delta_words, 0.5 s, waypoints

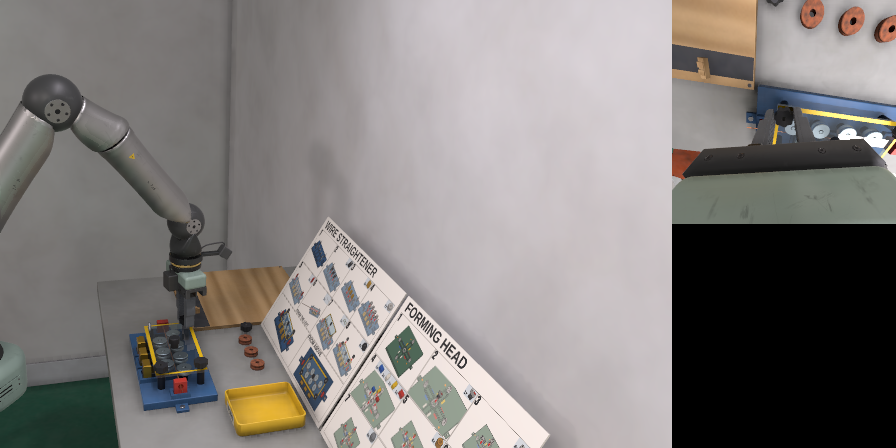R -275 750 1439, 0 100 1, 56 1 -83, 27. Base. Camera 807, 2 33 94, 100 -7 0

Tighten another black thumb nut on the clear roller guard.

R away 1 cw 60 close 6 B500500500
